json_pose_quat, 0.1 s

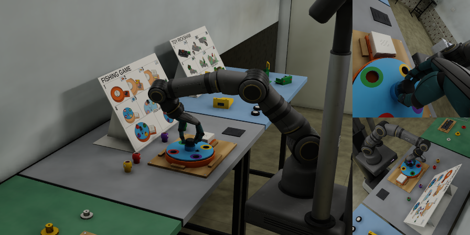R 431 111 72, -1 0 -100, -75 -66 1, 28, tips 12 18 104, 20 58 106, 5 59 105. Base. Camera -413 1419 761, 53 -77 -36, -82 -57 0
{"arm": {"position": [0.431, 0.111, 0.072], "rotation": [0.002, 0.912, -0.410, -0.002], "gripper": 0.028, "thumb": [0.012, 0.018, 0.104], "index": [0.020, 0.058, 0.106], "middle": [0.005, 0.059, 0.105]}, "base": [0.000, 0.000, 0.000]}

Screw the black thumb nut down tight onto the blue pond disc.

{"arm": {"position": [0.431, 0.112, 0.074], "rotation": [-0.001, 0.948, -0.317, 0.000], "gripper": 0.035, "thumb": [0.012, 0.014, 0.104], "index": [0.020, 0.063, 0.106], "middle": [0.005, 0.063, 0.105]}}
